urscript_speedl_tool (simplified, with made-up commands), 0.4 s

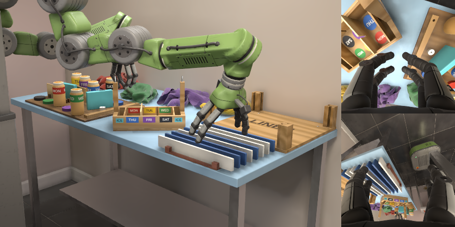R 132 375 1151, -16 94 31, -89 0 -46, 126, tips 18 -74 147, 18 74 147, -18 74 147, -18 -74 147. L -192 388 1805, 2 100 0, -84 2 54, 16, tips 18 16 147, 18 -16 146, -18 -16 146, -18 17 146. Base. Camera 532, 0 27 96, 100 0 0

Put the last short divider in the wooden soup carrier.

right: speedl(in_tool([0.000, 0.000, 0.000, 0.00, 0.00, 0.00]), a=5)
right: rq_move(0)
right: set_thumb([0.000, 0.000, 0.000])
right: set_index([0.000, 0.000, 0.000])
right: set_middle([0.000, 0.000, 0.000])
right: set_ring([0.000, 0.000, 0.000])
left: speedl(in_tool([-0.025, 0.213, -0.025, 0.00, 0.01, 0.71]), a=5)
left: rq_move(222)
left: set_thumb([0.000, 0.000, 0.000])
left: set_index([0.000, 0.000, 0.000])
left: set_middle([0.000, 0.000, 0.000])
left: set_ring([0.000, 0.000, 0.000])
set_base([0.000, 0.000, 0.000])
